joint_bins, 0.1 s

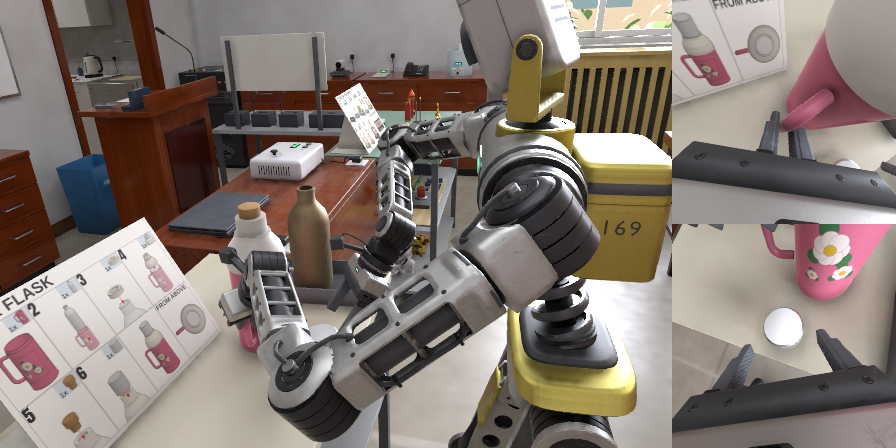R joints 73 38 -114 130 -160 66 86, 361 -65 869, 51 27 -82, 45 -89 -1, 87. L joints 54 26 -71 93 -136 57 24, 528 5 891, 46 -41 -79, -66 -75 0, 14. Torso joints 455. Base. Camera 126 748 1441, 25 -88 -40, -97 -25 -6

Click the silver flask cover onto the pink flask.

125 125 128 119 126 123 127 202 128 128 128 128 128 128 128 0 128 128 128 128
